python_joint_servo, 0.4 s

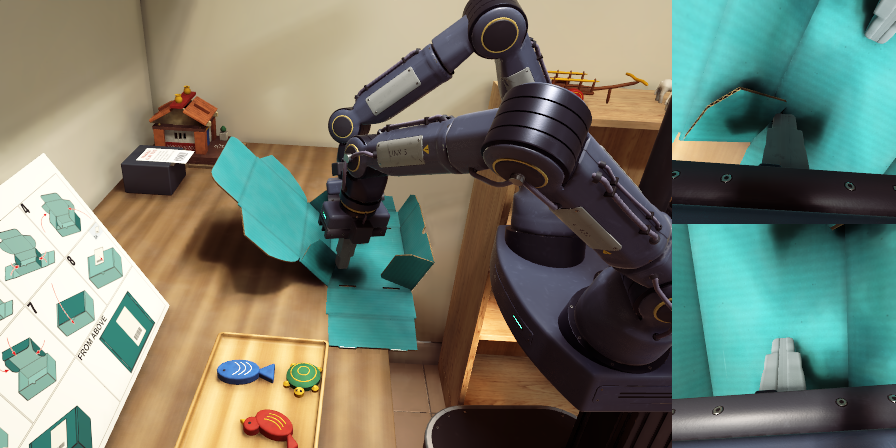R joints -38 47 -52 99 36 62 -110, 451 -137 847, -13 28 -95, 99 -6 -16, 0. L joints -4 50 35 92 -53 55 -11, 494 -22 862, 15 -14 -98, -95 -30 -10, 0. Torso joints 447. Base. Camera 567 791 1393, -6 -87 -49, -100 4 5
right.servo_j([-0.667, 0.825, -0.903, 1.721, 0.628, 1.076, -1.928])
right.gripper.move(0.000)
left.servo_j([-0.075, 0.877, 0.610, 1.610, -0.919, 0.957, -0.184])
left.gripper.move(0.000)
torso.move(0.447)
base.move(0.000, 0.000, 0.000)

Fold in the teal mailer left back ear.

right.servo_j([-0.656, 0.839, -0.892, 1.727, 0.639, 1.057, -1.937])
left.servo_j([-0.061, 0.773, 0.749, 1.563, -0.793, 1.281, -0.508])
torso.move(0.448)
